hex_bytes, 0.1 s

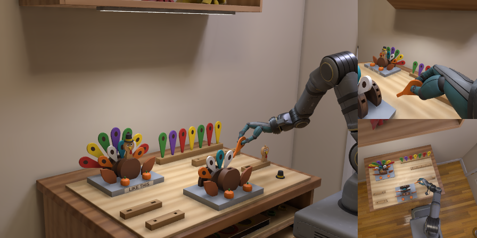R 243 433 1465, -60 76 -23, -68 -33 66, 0, tips 15 39 102, 18 53 108, 5 49 106. Base. Camera 1464, 0 23 97, 100 -2 0

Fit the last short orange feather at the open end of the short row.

85278F8817E085F81DFFF800800800800800800800800800800800800
